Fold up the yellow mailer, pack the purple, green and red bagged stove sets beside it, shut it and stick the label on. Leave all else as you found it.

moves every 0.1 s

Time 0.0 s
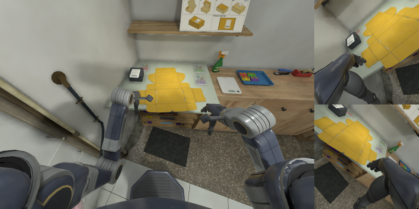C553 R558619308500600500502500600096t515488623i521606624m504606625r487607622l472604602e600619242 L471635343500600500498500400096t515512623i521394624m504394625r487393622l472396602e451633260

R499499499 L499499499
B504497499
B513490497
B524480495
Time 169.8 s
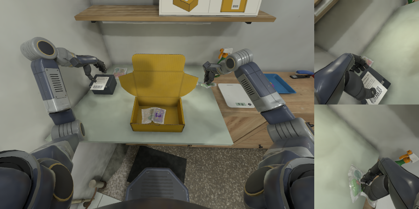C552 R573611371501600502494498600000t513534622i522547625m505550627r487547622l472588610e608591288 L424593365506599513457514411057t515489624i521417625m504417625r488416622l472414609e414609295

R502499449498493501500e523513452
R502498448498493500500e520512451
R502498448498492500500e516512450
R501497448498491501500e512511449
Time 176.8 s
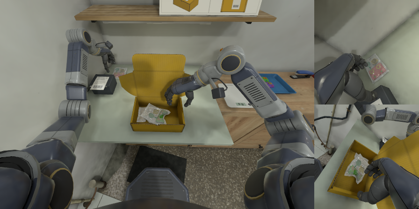C552 R526595320500600501403500522052t515514624i521580625m504580625r487581622l473580612e606587293 L428601399502600502493503400074t514498624i521409625m504409625r488408622l472407608e422594310

R566493491499518500500l499504498e537505442 L506509544498488501500
R566495491499520500500l499503498e532508437 L503516539498489501500
R565496492500523501500l499503498e525510433 L499525531497491500500
R562499497503531503500l499503498e516516428 L496534519496494500500
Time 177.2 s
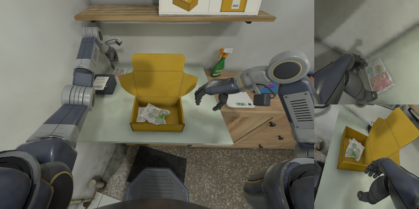C552 R554593316499600501415498553052t515514624i521580625m504580625r487581622l473579612e618592269 L430605412500600501506501400074t514498624i521409625m504409625r488408622l472407608e429582317

R560502503505539505500l499504498e505521427 L495539509
R559503505506543506500l499504498e496524430 L494543504
R552502504506538505500l499504498e490521442 L494538504
R529501504504522503500l499504498e492512463 L495527505
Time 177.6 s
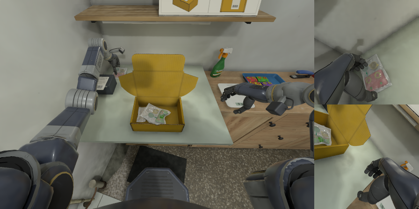C552 R577594317494599512458487590052t515514624i521580625m504580625r487581622l473580612e617601246 L430616412500600501507501400074t514498624i521409625m504409625r488408622l472407608e430586317

R509501504l499504498
R500501503500501500500l499503498
Rl499503498
Rl499503498
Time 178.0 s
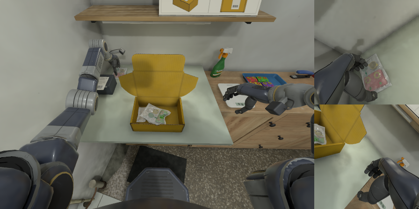C552 R578594317495599513460486591052t515514624i521580625m504580625r487581622l473580612e617602244 L430617412500600500507500400074t514498624i521409625m504409625r488408622l472407608e431587316

R500501502l499504498
Rl499504498
Rl499504498 L495514506
Rl499503498 L494516506
Rl499503498
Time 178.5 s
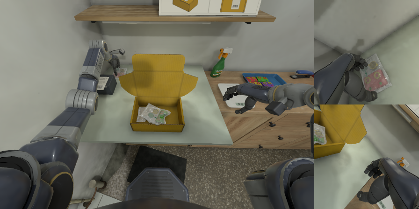C552 R578594317495599513460486591052t515514624i521580625m504580625r487581622l473580612e617602244 L429618413500600501507501400074t514498624i521409625m504409625r488408622l472407608e431587316

Rl499503498 L495514505
Rl499504498
Rl499504498
Rl499504498 L494516506t501494500i500505500m500504500r500504500l500507501
Rl499503498 L491531511t501493500m500505500r500505500l500508501
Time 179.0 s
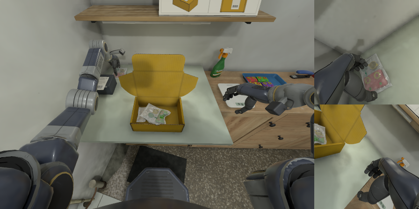C552 R578594317495599513460486591052t515514624i521580625m504580625r487581622l473580612e617602244 L429618413500600501507501400072t515497624i521410625m504410625r488409622l472409609e431586317

Rl499503498 L489545516498498499500t500493500i500505500m500505500r500505500l500507501
Rl499503498 L490548513t500494500i500505500m500505500r500505500l500506500
Rl499504498 L489545507t500495500i500505500m500505500r500505500l500506500
Rl499504498 L489538502t500496500i500505500m500505500r500505500
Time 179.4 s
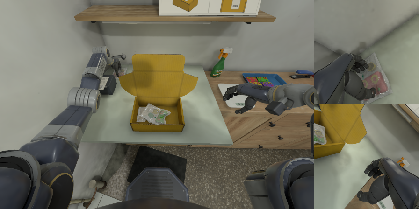C552 R578594317495599513460486591052t515514624i521580625m504580625r487581622l473579612e617602244 L429626418500600505507505400057t515489624i521417625m504417625r488416621l472420609e433585318

Rl499504498 Lt500495500i500505500m500505500r500505500l500505500
Rl499504498 Li500505500m500505500r500505500l500505500
Rl499503498 Lt500496500i500505500m500505500r500505500l500505500
Rl499503498 Lt500495500i500505500m500505500r500505500l500505500
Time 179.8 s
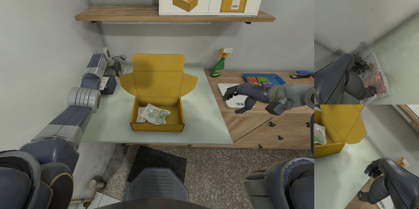C552 R578594317495599513460486591052t515514624i521580625m504580625r487581622l473580612e617602244 L429626418500600505507505400049t515486624i521423625m504422625r488422622l472425609e433585318

Rl499503498 Li500505500m500505500r500505500l500505500
Rl499504498 Lt500495500i500505500m500505500r500505500l500505500
Rl499504498 L490531501i500505500m500505500r500505500l500505500
Rl499504498 Lt501495500i500505500m500505500r500505500l500505500
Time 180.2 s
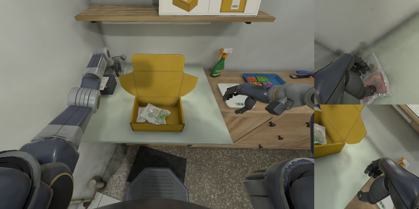C552 R578594317495599513460486591052t515514624i521580625m504580625r487581622l473580612e617602244 L429626418500600505507505400042t514484624i521427626m504428625r488428622l472432609e433585318

Rl499503498 Li500506500m500505500r500505500l500505500
Rl499503498 Lt501494500i500506500m500506500r500505500l500505500
Rl499503498 Lt501494500i500506500m500506500r500505500l500505500
Rl499504498 Lt501493500i500507500m500506500r500506500l500505500
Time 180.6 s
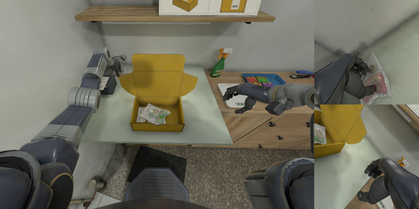C552 R578594317495599513460486591052t515514624i521580625m504580625r487581622l473579612e617602244 L429626418500600506507506400035t515483625i521432626m504433626r488433622l472438609e433585318

Rl499504498 Lt500498499i500508499m500506499r500506500l500505500
Rl499504498 Li500508499m500507499r500506500l500505500
Rl499504498 L489532500i500508499m500506499r500506499l500505500
Rl499503498 Lt501498500i500507499m500505500r500507499l500505500
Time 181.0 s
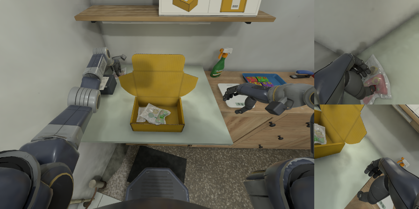C552 R578594317495599513460486591052t515514624i521580625m504580625r487581622l473580612e617602244 L429626418500600506507506400029t514483624i521438626m504439625r488440622l472445609e433585318

Rl499503498 Li500507499m500505500r500506499l500505500
Rl499503498 Li500507499m500505500r500506500l500505500
Rl499504498 Li500507499m500506499r500506500
Rl499504498 Li500507499m500506499r500506499
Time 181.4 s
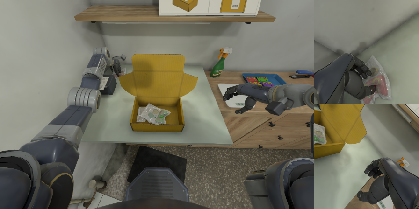C552 R578594317495599513460486591052t515514624i521580625m504580625r487581622l473580612e617602244 L428626418500600506507506400024t515483624i521444626m504445626r487446622l472451609e433585318

Rl499504498 Li500507499m500505500r500507499
Rl499503498 Li500507499m500505500
Rl499503498 Li500507498m500505500
Rl499503498 Lt500487499i499506498m500502499
